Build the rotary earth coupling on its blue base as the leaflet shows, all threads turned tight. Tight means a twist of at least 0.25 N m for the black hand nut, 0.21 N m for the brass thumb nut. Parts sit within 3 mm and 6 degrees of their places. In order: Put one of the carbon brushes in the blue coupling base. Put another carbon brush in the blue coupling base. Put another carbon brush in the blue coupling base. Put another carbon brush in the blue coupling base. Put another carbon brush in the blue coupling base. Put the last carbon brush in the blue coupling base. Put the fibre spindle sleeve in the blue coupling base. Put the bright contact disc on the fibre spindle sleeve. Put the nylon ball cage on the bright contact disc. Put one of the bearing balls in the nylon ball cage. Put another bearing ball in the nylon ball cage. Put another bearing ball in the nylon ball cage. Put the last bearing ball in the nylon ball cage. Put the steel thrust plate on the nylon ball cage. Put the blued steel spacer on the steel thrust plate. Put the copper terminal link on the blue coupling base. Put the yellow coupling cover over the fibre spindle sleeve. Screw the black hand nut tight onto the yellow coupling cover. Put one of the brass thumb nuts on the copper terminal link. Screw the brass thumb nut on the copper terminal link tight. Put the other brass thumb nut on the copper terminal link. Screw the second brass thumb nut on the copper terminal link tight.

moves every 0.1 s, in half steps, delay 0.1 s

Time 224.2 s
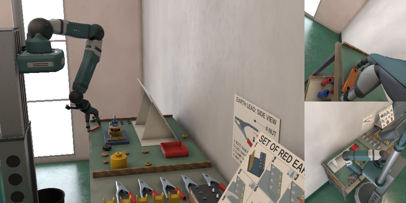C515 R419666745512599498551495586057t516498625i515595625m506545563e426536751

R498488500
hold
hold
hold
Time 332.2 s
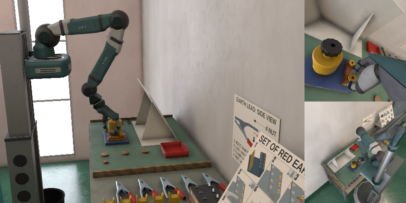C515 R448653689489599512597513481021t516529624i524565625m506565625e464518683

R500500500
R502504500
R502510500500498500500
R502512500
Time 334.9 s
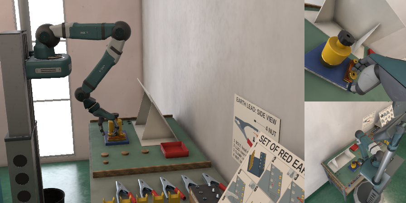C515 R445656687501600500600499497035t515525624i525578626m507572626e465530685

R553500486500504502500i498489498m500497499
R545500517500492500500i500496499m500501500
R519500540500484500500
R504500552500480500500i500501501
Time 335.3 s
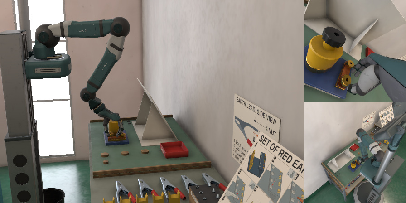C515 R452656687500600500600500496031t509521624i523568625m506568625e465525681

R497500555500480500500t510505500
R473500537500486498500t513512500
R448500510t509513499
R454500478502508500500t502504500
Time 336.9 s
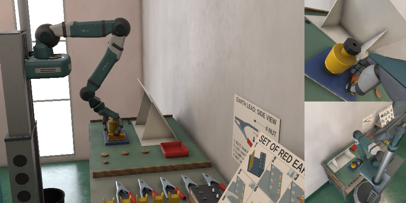C515 R448656695500600499600500508029t516524624i523569625m506569625e465527692

R480500456502520500500t498499500
R493502445500524500500
R499502444500524502500m498489498
R524502461t499499500m499491498
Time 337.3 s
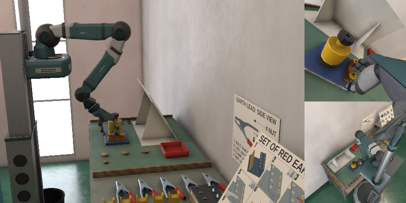C515 R445656687501600500600499496035t516525624i525577626m507572626e465530684

R553500484i499490499m500498500
R548498497i500496500m500501500
Ri500499500
Ri500501500
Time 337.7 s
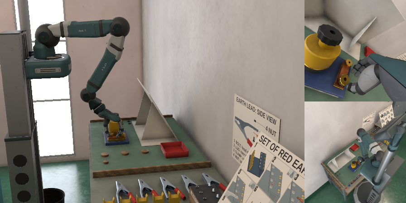C515 R452656684500600500600500492029t515524624i524568625m506568625e464525679

hold
R501500504500498500500
R501502523500490500500
R500500541500484500500
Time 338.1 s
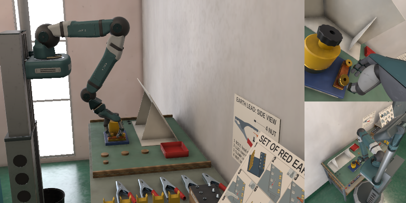C515 R452656685500600500600500493030t514524624i524569625m506569625e464525679

R499500553500480500500
R495500554500480498500t511503501
R472500538500486498500t515511500
R448502512t510513499
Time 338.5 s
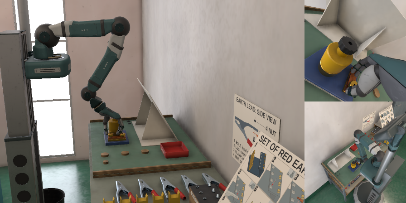C515 R451656694500600499600500507034t513519625i524569625m506568625e465525690

R454502478502508500500t502504499
R480500456500518500500t498500500
R493502445500524500500t496498500
R499502444500524502500m499489498
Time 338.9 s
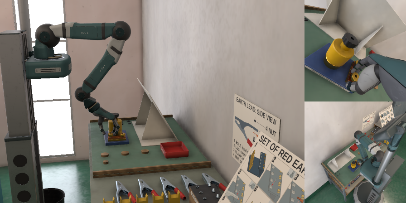C515 R445656690501600499600499501034t517526624i525573626m507578627e465530688

R526500461500516502500i498492499m500490498
R553500486500504500500i498489499m500498500
R547500520500492500500i499496499m500501500
R521500542500482500500i499500500
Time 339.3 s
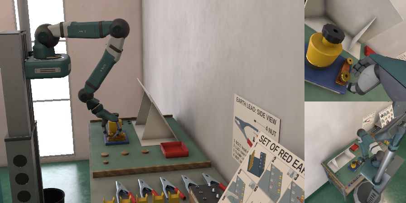C515 R451657684500600500600500493028t515524624i524568625m506567625e465527679

R504500552500478500500i500502500
R495500552500480500500t511506500
R473500537500486500500t514512500
R448502512t509513499
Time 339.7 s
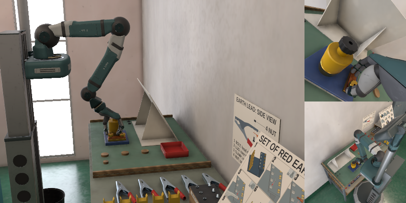C515 R451656694500600499600500507034t514520624i523569625m506568625e465526690

R453500480502508500500t501503500
R479500458502520499500t498499500
R495502445500524500500
R502502443500524502500t498498500m498488498
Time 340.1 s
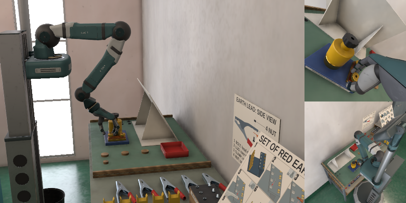C515 R445656690501600500600499500034t517526624i525572626m507578627e465530688

R526500459i498493499m499490498
R553500486500504500500i498490499m500497500
R547500520498492500500m500501500
R519500542500482500500i500499500
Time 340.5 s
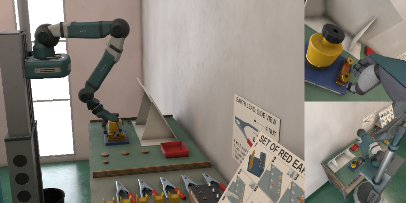C515 R451657685500600500600500493029t515524624i523568625m506567625e465527679

R504500552500478500500i501501500
R495500552500480500500t511506500
R473500537500486498500t513512500
R448502512t508513499m501503501
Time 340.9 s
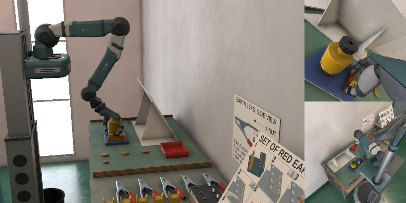C515 R451656694500600499600500507033t514520624i524569625m506567624e465526690

R453500480502508500500t501504500
R480500456502520500500t498499500
R495502445500524502500m499494499
R501502445500524502500t498498500m498488498
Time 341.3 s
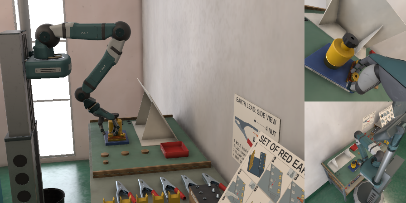C515 R445657690501600500600499500034t517526624i525572626m508578627e465531688

R526500461i497493499m499490498
R553500486500504500500i497490499m500498499
R545500517498492500500m500501500
R519500542500482500500i500499500
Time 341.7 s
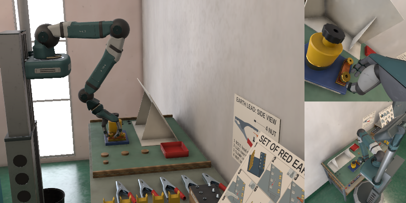C515 R451657685500600500600500493029t515524624i523568625m506567625e465527679

R504500552500478500500i500501500
R501500554500480500500t510506500
R506500536500488498500t513512500m500501500
Rt508514499
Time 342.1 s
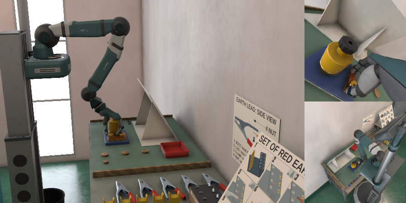C515 R452656694500600499600500507033t514519625i523568625m506565624e465526690

Rm501506502
Rt499500500m501507503
R497502505t497497500m501508503
R470502503500498502500m501509503
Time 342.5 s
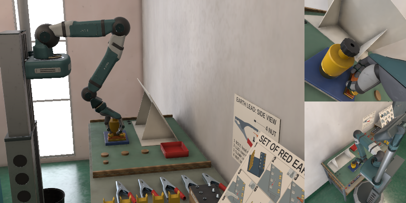C515 R452656695501600500600499507024t518527624i523569625m506565624e465526692

R445502499m501509503
R454502478500508500500m500503500
R479502458500518500500m499498499
R495502445500524500500m499494498
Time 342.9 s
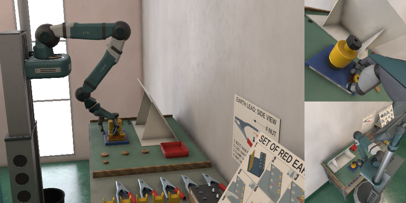C515 R444657693501600500600499504033t516525624i523569625m508578627e465530691

R501500445500524502500m498488498
R526500461m499490498
R553500486500504500500i499490499m500497500
R547500520500492500500m500501500
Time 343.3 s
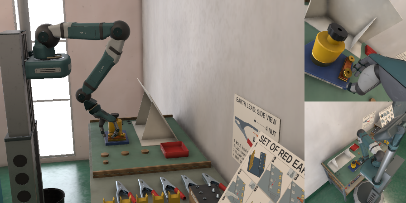C515 R448657684500600500600500492029t516525624i524570625m506567625e465529679

R521500542500484500500i500499500
R504500552500478500500i500501500
R495500552500480500500t511506501
R473500537500486498500t513512500
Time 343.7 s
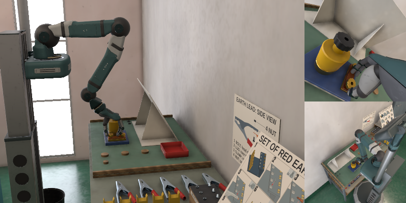C515 R451657692500600499600500504038t508514624i524568625m506567625e465526687

R450502512t508513499i500501500m501503501
R455502481502508500500t501504500
R477500457502518500500t498499500
R492500447500524502500m499495499
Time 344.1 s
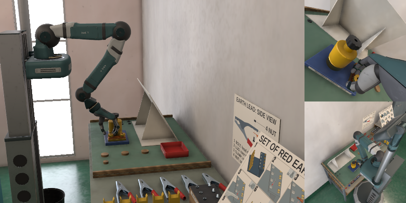C515 R445657693501600500600499504031t518527624i524569625m508577627e465531691

R499502444500524502500t498498500m498489498
R526502461i498492499m499490498
R553500486500504500500i498490499m500497500
R545500517500492500500m500501500
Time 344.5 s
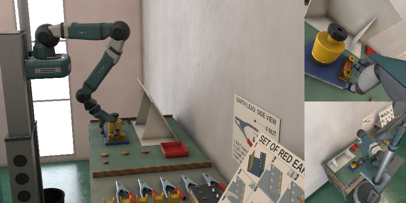C515 R448657684500600500600500492029t515525624i524570625m506567625e465530679

R519500542500482502500i500499500
R504500552500478500500i500501500
R497500555500480498500t511505500
R473500537500486498500t513511500
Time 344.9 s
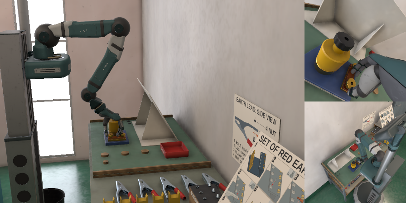C515 R451657692500600500600500504038t508514625i523568625m505567624e465526687

R448504512t509513499m501503501
R455502481502508500500t501504500
R479500458502518500500t498500500
R492500447500524502500t497498500
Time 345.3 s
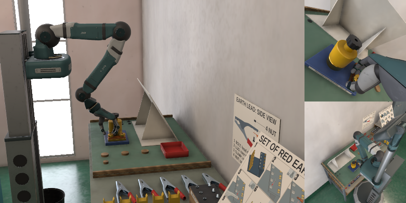C515 R445657693501600500600499504031t518527624i523569625m508577627e465531691

R499500444500524502500t498498500m498489498
R527500459m499489498
R553500484500504500500i498490499m500496499
R545500517500492500500m500501500
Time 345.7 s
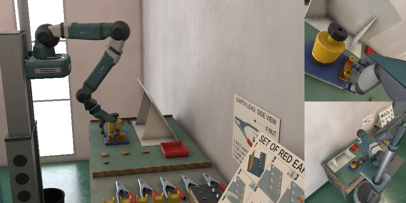C515 R448657684500600500600500492029t516525624i524570625m506567625e465530679

R519500542500484500500i500499500
R504500552500478500500i500501500
R497500553500480500500t511505500
R487500538500488500500t517510500
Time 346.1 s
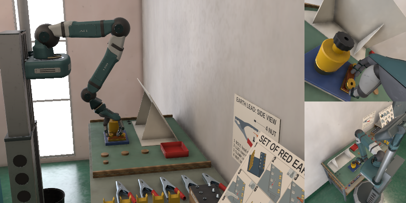C515 R451657691500600500600500504038t504514624i523568625m505567624e465526687

R478504515t512514499
R480504481500508500500t504506499m501503501
R489502460500516500500t498500500
R497500470500512500500t496497500
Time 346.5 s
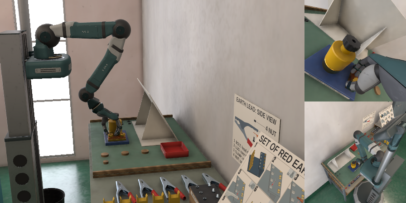C515 R448657692500600500600500504026t519528624i523569625m506569625e465528690

hold
R500500498500502500500t498499501
hold
hold
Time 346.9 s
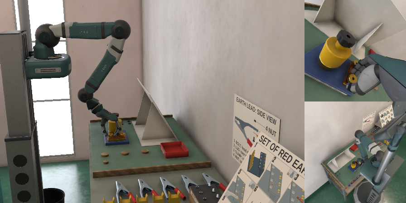C515 R448657690500600500600500500030t515524624i523569625m507570625e465529686

hold
hold
R500500502486478499500t500497500i500503500m500503500
R499502504472456497500
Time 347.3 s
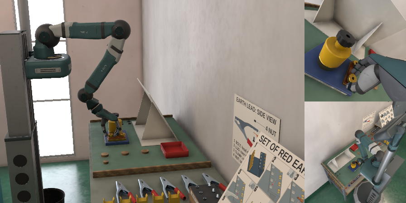C515 R448657689500600499600500501029t515525625i523569625m507570625e465529686

R498504508465446493500
R496504507467450492500t500507500i500495500m500495500
R497502503479468493500i500495500m500495500
R498502501492488498500m500495500
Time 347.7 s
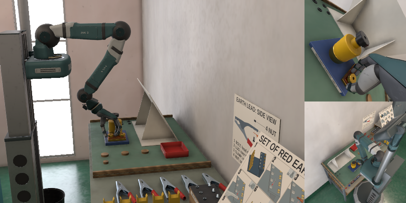C515 R448658690509597477593500536029t515525625i524570625m507570625e465530690

R500502500t500501499i500495500m500495500
Ri500495500m500495500
Ri500494500m500495500
Ri500494500m499500500
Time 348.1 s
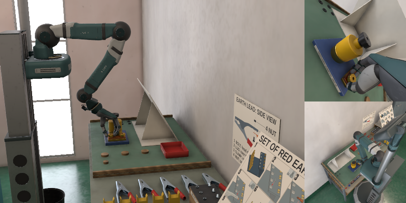C515 R448658690510596476592500538024t515526625i524566626m507564626e465531691

Rt500501500i500493500m500501500
Ri500492499
Rt501509498i499494498m500495498
Rt503525492i498488495m499488495
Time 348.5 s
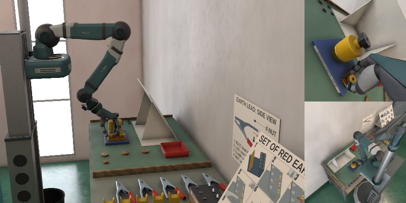C515 R448657690510596476592500538024t515525625i525562627m507565626e465531691

Rt505539484i496481492m499482492
Rt505541481i496479491m499481491
Ri496478491m499481491
R499502496502504500500t506540481
R501502494513522505500
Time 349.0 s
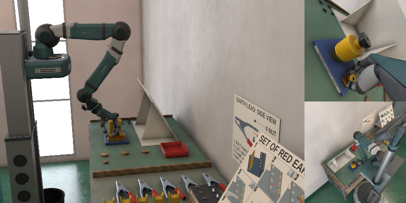C515 R448658690510597476592500538019t514528624i525561626m506562625e465531691

R503500495529542509500
R502500492535554509500
R502500490535556507500
R500500490534554502500
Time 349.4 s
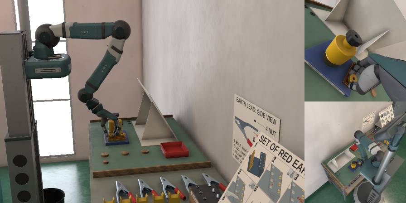C515 R448658690501600494600499510018t510529624i526560625m506563625e465529688

R498500491535554498500t512540481m499479490
R498502491536554494500
R498502491535550492500t516538482m498477489
R497502495522532493500t518538482
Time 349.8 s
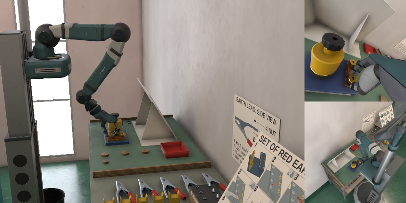C515 R448658689506598518596500472016t506530623i526559625m511564625e465532683

hold
Rt521537482i494479490
hold
Rt516529489i494483492m499483492
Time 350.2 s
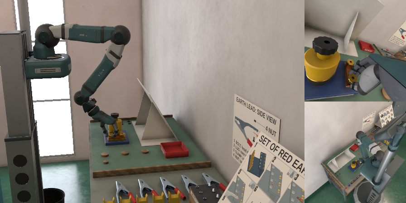C515 R448658689510597523593500463014t506531622i529559625m507563625e465535681

Rt505510498i495494498m499494498
R501500504498496501500t498499500i497502500m500501500
R503500505482474506500t499497500i499503500m500503500
R502500507463448507500t500495500i500505500m500505500
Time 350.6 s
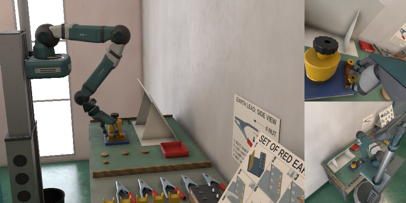C515 R448658689508597522594500466018t505530622i528561626m507564625e465534681

R502500509453432505500t506490501i500513500m500510500
R500500510452428503500t508492502i497512500m500508500
R498500510453428497500t508496502i497507500m500503500
R498500508457434491500t506506501i497493500m500495500
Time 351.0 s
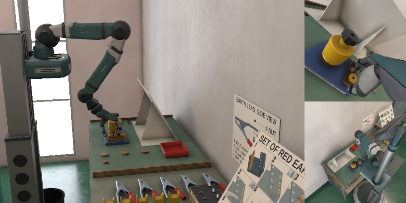C515 R448658689502600491599500514037t511521624i526573626m507573625e465530686

R497500505473458493500i498494500
R497502503488484497500t502507500i499493500m500495500
R500502500t500505500i499493500m500495500
Rt501500500m500495500
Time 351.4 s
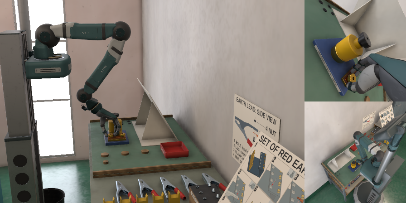C515 R448657690510596475592500538026t515527625i524568626m507567625e465531691

Rt500500499i500492500m500495500
Ri500492499m500499499
Rt501509498i499494498m499496498
Rt502526492i498488495m499490495
Rt504539484i496481492m499483492
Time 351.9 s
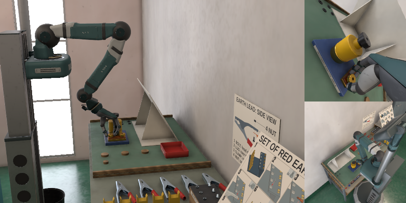C515 R448657690510596476592500538023t515525624i524563626m507564625e465531691

Rt505542480i496478491m499481491
Rt505541481
R500502498502504500500
R501502496515522506500
R504500493529542509500
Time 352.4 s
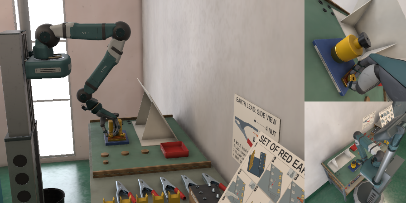C515 R448658690510597476593500538019t515528624i523562626m506563625e465531691

R504500491535552509500
R502500490536556505500
R500500490535556500500t511540481
R498502489535556498500
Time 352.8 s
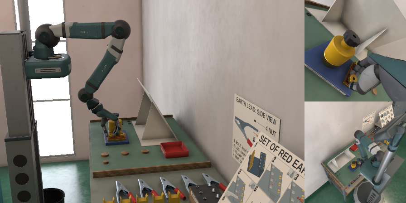C515 R448658690500600496600500506018t509529624i523561625m507563625e465529687

R497502489536556494500t515540481m498480491
R497502489535552492500
R496502491522534493500t518539481m499479490
R499502496509514498500
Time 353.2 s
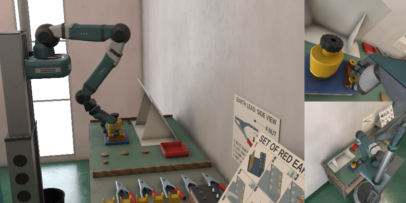C515 R448658690507598520595500468016t506531623i524562626m504563625e465533682

Rt519538482i496477490
hold
Rt516529489i497482493m500485493
Rt506511497i499494498m500495498
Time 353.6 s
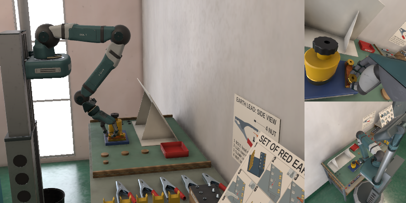C515 R448658689509597523593500463016t506531623i523562626m506562625e465534681

Rt500499500i500501500m500501500
Rt500497500i500503500m499503500
Rt500495500i500505500m499504500
Rt505491501i500510499m500510500
Rt509491501m501509500
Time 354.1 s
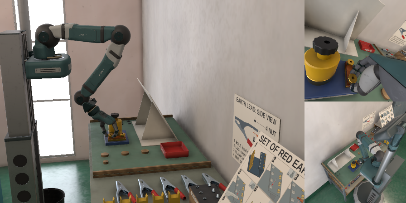C515 R448658689509597523593500463023t505528623i524566626m505566625e465535681

Rt508495501i500505499m501504500
Rt505499501i499500500
Ri500499500
hold
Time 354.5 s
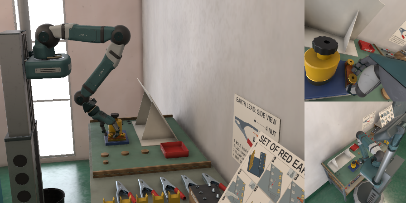C515 R448658689509597524593500463037t514520624i524573625m506573625e465535681

Rt501501500
R500496500
R500472498
R504446493500502500500t500493500i500506500m501507500
R513434472498508500500t500486500i500514500m501514500
